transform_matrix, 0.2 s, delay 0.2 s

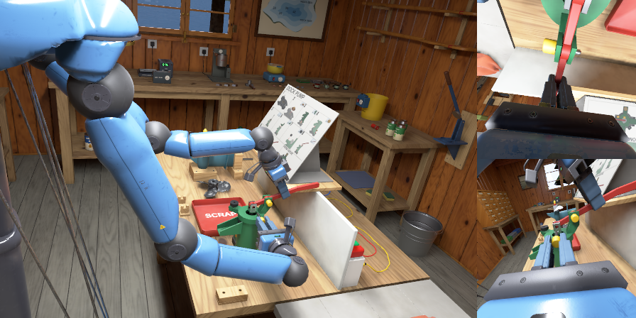R 558 -203 999, 34 94 0, 94 -34 0, 16. L 692 -148 1039, 46 -17 -87, 36 93 0, 10. Base. Camera -136 -884 1623, 59 70 -40, 79 -60 11
right matrix: 0.001 0.942 0.337 0.558 -0.003 -0.337 0.942 -0.203 1.000 -0.002 0.003 0.999; gripper: 0.016
left matrix: -0.814 0.355 0.459 0.692 0.309 0.935 -0.175 -0.148 -0.491 0.000 -0.871 1.039; gripper: 0.010
base: 0.000 0.000 0.000

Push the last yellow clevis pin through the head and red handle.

right matrix: -0.001 0.942 0.337 0.567 0.001 -0.337 0.942 -0.179 1.000 0.001 -0.001 0.999; gripper: 0.000
left matrix: -0.813 0.355 0.461 0.691 0.307 0.935 -0.178 -0.149 -0.494 -0.003 -0.869 1.040; gripper: 0.000
